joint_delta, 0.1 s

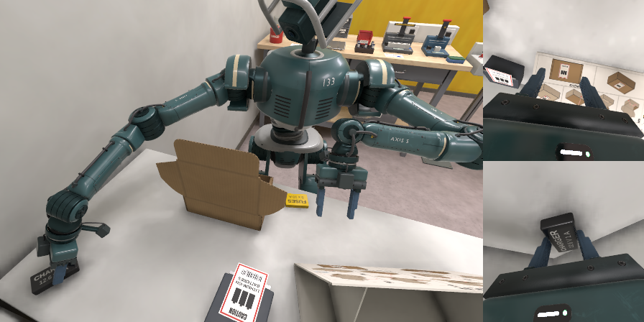R joints 71 55 -76 44 64 -57 42, 595 -626 23, 35 -36 -86, 72 69 1, 49. L joints 87 33 -85 127 60 -96 92, 422 79 135, 50 0 -87, -1 100 -1, 68. Torso joints 381. Base. Camera 805 -122 628, -75 -8 -66, -11 99 0

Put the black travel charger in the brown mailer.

R516514504526494475505485 L500501500501500500501500 B500500500
